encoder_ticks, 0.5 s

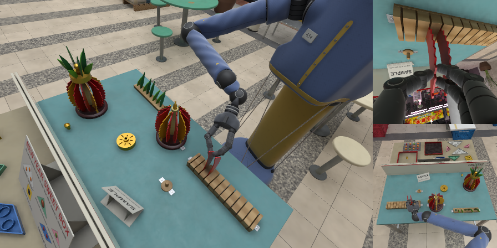R joints 62 31 -90 121 -20 -56 12, 696 159 167, 64 53 -56, -52 83 19, 2, tips 0 -14 177, 15 11 178, -15 11 179. Torso joints 794. Base. Camera 1059 447 813, -37 -54 -76, -90 42 13
2750,2401,1022,3430,1824,1407,2184,2,0,-14,177,15,11,178,-15,11,179,794,0,0,2048

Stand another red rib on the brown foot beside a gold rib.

2743,2358,1058,3433,1689,1300,2290,0,0,-2,172,15,1,174,-15,3,175,794,0,0,2048
